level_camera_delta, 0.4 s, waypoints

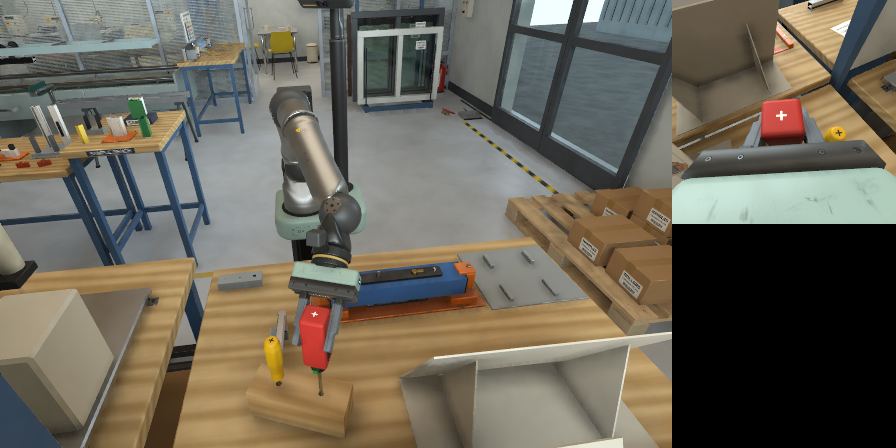R -54 484 404, -22 57 -80, -96 0 26, 42. Base. Camera 716, -2 54 84, 100 4 0

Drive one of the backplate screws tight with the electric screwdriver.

R547450551500481499460 B500500500
